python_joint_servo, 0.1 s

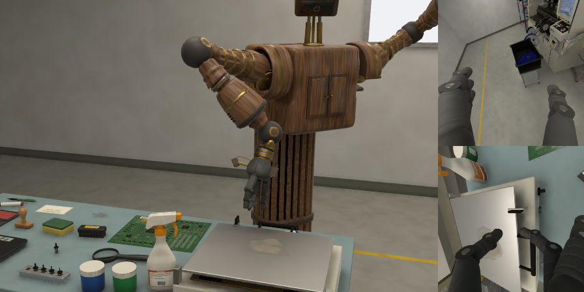R joints -42 114 131 -133 64 121, 392 -486 187, 20 -44 -87, -62 63 -46, 29, tips 0 -24 145, 23 103 129, 0 22 146, -23 103 129. L joints 34 113 110 -110 83 -57, 456 632 722, 61 62 -50, 51 -78 -36, 126, tips 0 76 145, 23 -74 147, 0 -74 147, -23 -74 147. Torso joints 887. Camera 1597 -1209 734, -86 44 -25, 46 89 0
right.servo_j([-0.731, 1.993, 2.278, -2.328, 1.125, 2.105])
right.gripper.move(0.029)
right.move_thumb(0.000, -0.024, 0.145)
right.move_index(0.023, 0.103, 0.129)
right.move_middle(0.000, 0.022, 0.146)
right.move_ring(-0.023, 0.103, 0.129)
left.servo_j([0.589, 1.964, 1.920, -1.928, 1.455, -1.002])
left.gripper.move(0.126)
left.move_thumb(0.000, 0.076, 0.145)
left.move_index(0.023, -0.074, 0.147)
left.move_middle(0.000, -0.074, 0.147)
left.move_ring(-0.023, -0.074, 0.147)
torso.move(0.887)

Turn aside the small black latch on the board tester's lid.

right.servo_j([-0.798, 2.057, 2.265, -2.360, 1.084, 2.177])
right.gripper.move(0.030)
right.move_middle(0.000, 0.023, 0.146)
left.servo_j([0.584, 1.965, 1.917, -1.928, 1.451, -1.001])
